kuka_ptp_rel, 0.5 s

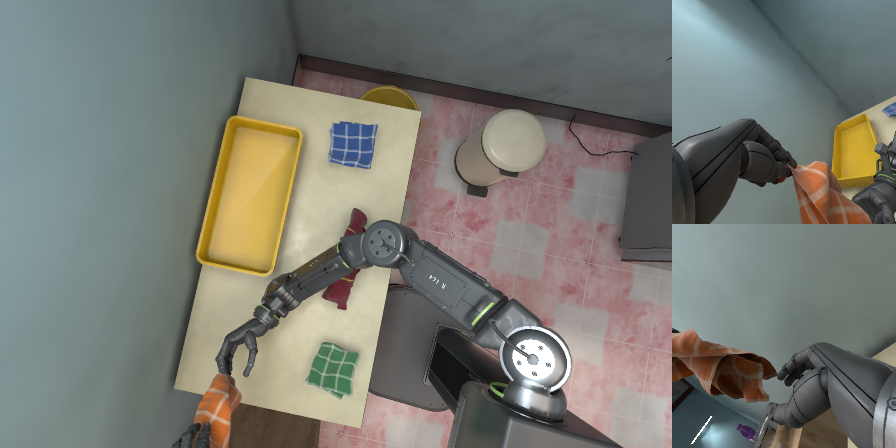R joints 59 28 -95 68 43 49 127, 557 19 178, -26 89 37, 96 28 0, 30, tips 12 18 104, 18 61 105, 4 61 105, -11 61 102, -23 63 92. L joints 143 35 -143 110 47 8 76, 545 48 378, 29 -41 -87, -50 71 -50, 0, tips 9 -38 104, 18 -41 105, 4 -44 107, -11 -39 102, -23 -40 91. Torso joints 716. Base. Camera 418 -282 995, 2 -7 -100, -96 -27 0

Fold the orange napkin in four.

R: PTP_REL {A1 -0.11, A2 -0.66, A3 1.15, A4 2.23, A5 0.80, A6 -2.79, A7 -1.77}
R: GRIP(30.2)
